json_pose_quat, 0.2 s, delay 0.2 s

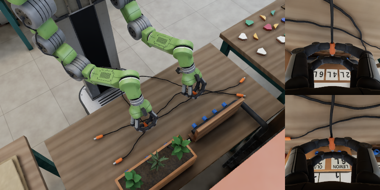R 549 -43 770, 47 -3 -88, 4 100 0, 7, tips 17 -13 129, 18 10 130, -18 5 127, -18 -6 128. L 547 245 767, 46 6 -89, -11 99 1, 7, tips 18 11 130, 18 -12 130, -18 -5 129, -18 5 129. Base. Camera 883 -239 1703, -45 25 -86, 56 82 -5
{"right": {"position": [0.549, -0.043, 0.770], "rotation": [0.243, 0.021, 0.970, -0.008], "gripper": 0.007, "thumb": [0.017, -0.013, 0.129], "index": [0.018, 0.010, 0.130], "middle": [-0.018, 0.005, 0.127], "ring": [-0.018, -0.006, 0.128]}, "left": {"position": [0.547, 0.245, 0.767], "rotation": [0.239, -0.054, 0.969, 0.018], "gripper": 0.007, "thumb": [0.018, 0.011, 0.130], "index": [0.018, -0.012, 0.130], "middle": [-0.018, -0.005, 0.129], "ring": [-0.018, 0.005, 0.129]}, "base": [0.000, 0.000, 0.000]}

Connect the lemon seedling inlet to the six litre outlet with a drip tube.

{"right": {"position": [0.564, -0.016, 0.770], "rotation": [0.242, 0.001, 0.970, -0.004], "gripper": 0.000, "thumb": [0.018, 0.000, 0.122], "index": [0.017, -0.010, 0.115], "middle": [-0.018, -0.009, 0.117], "ring": [-0.018, 0.009, 0.117]}, "left": {"position": [0.563, 0.232, 0.766], "rotation": [0.237, 0.000, 0.971, 0.003], "gripper": 0.000, "thumb": [0.018, -0.001, 0.121], "index": [0.018, 0.008, 0.116], "middle": [-0.018, 0.014, 0.116], "ring": [-0.018, -0.014, 0.116]}}
